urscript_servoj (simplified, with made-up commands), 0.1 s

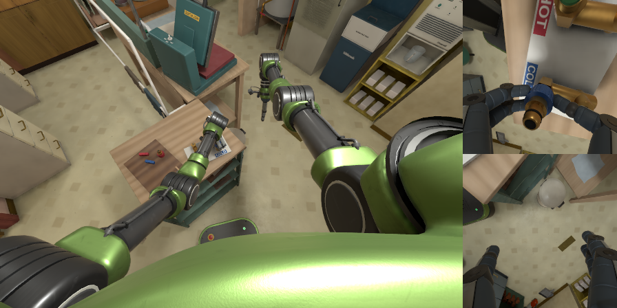R joints 10 57 22 1 -113 2, 690 -328 166, 10 -2 -100, 97 -21 10, 126, tips 0 -75 146, 12 74 147, -12 74 147. L joints -31 29 54 -24 -68 -121, 574 -55 54, -20 -7 -98, 90 37 -22, 28, tips 0 24 128, 12 -21 130, -12 -21 130. Torso joints 795. Base. Camera 98 -17 919, 42 -10 -90, -23 -97 0
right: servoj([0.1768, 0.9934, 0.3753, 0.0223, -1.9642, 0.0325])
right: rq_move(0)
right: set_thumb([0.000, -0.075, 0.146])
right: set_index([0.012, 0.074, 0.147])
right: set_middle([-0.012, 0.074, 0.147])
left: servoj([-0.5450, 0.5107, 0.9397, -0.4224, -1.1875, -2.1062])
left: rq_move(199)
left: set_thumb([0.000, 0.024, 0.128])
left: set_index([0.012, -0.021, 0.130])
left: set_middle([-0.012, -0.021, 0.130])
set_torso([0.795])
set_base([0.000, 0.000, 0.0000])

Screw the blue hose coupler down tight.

right: servoj([0.1766, 0.9856, 0.3918, 0.0223, -1.9724, 0.0330])
left: servoj([-0.5239, 0.4718, 1.0023, -0.1947, -1.0202, -2.7276])
left: rq_move(229)
left: set_thumb([0.000, 0.014, 0.124])
left: set_index([0.012, -0.012, 0.126])
left: set_middle([-0.012, -0.012, 0.127])
set_base([0.000, 0.000, -0.0002])
